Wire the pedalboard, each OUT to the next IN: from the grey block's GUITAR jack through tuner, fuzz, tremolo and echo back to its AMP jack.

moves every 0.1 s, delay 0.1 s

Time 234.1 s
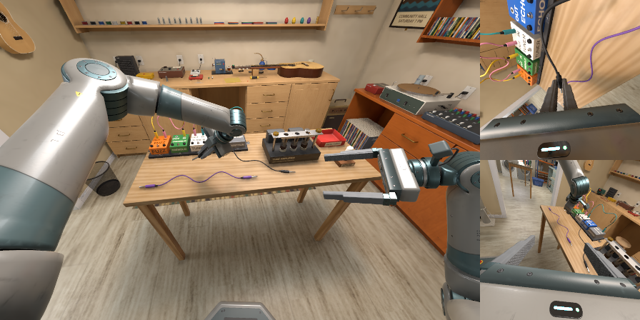C542 R559588330416542536533487593128e633627259 L450616390442573535554567449012e417529335

L458489542535491484500
L460490543533492480500
L462491543532494478500e447514484
L463492543530495475500e445518481
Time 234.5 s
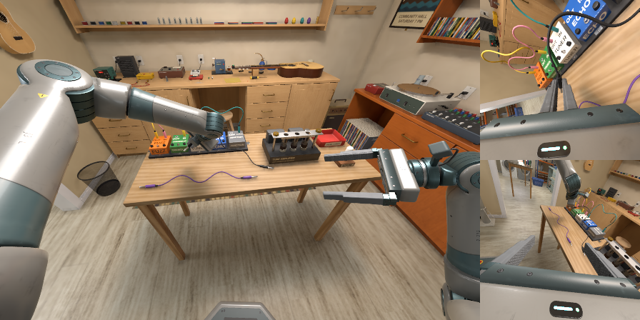C542 R559588330416542536533487593128e633627259 L434612407452564560574566488012e399532330

L464493543529496473500e446522479
L464494543526497470500
L465495543524498468500
L464497545522499467500
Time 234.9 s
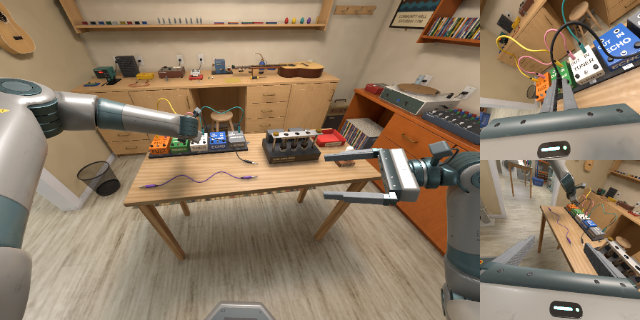C542 R559588330416542536533487593128e633627259 L423611421466557575590543508012e380540322

L462499547519500468500e461537477
L462503547514501474500e475531484
L465506543509501481500e489524493
L474512533505501489500
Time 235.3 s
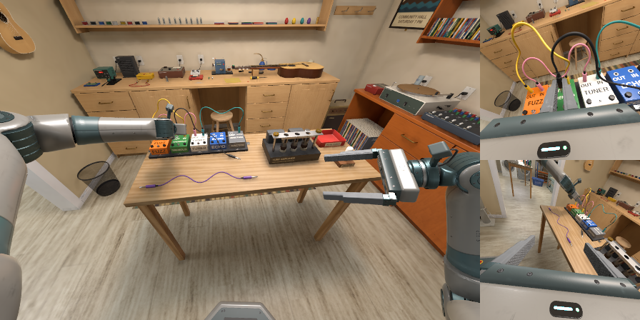C542 R559588330417542536533487593128e633627259 L409612439486548587599504514012e371551316

L482515523
L490515513
L496511505
L499506501
